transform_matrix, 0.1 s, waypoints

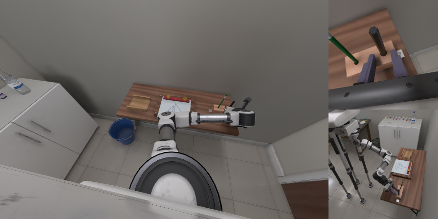R 748 -324 66, 76 -11 -64, -15 -99 0, 31. Base. Camera 244 14 626, 60 11 -79, 18 -98 0
matrix: 0.634 -0.151 0.758 0.748 -0.099 -0.988 -0.115 -0.324 0.767 -0.002 -0.642 0.066; gripper: 0.031
base: 0.000 0.000 0.000

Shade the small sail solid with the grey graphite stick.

matrix: 0.633 -0.155 0.759 0.763 -0.101 -0.988 -0.118 -0.327 0.768 -0.002 -0.641 0.066; gripper: 0.027
